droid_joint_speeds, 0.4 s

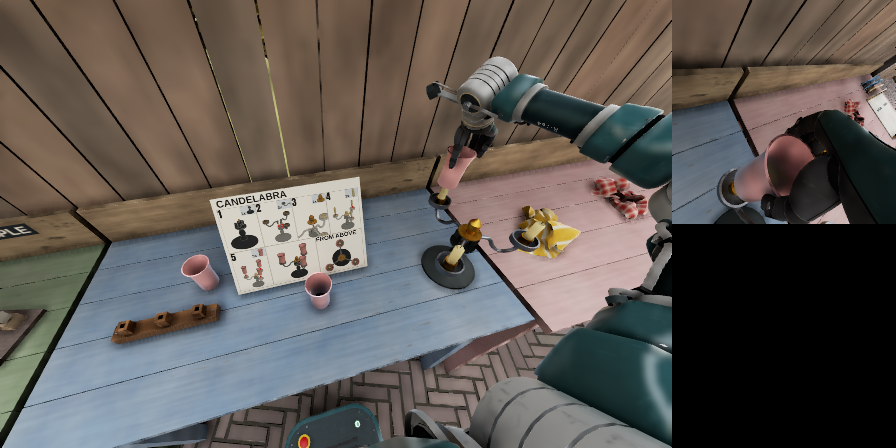R joints 123 66 -120 86 -113 81 -105, 576 -481 332, -1 0 -100, 56 -83 0, 55, tips 15 13 124, 21 83 125, 4 83 125, -13 77 122, -27 79 109. Torso joints 761. Base. Camera 129 -26 661, 66 -16 -74, -25 -97 0

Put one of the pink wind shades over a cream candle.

[-0.17, 0.06, -0.06, 0.09, -0.11, -0.16, 0.18, 0.58, 0.000, 0.000, 0.000, 0.000, 0.000, 0.000, 0.000, 0.000, 0.000, 0.000, 0.000, 0.000, 0.000, 0.000, 0.000, 0.002, 0.000, 0.000, 0.000]
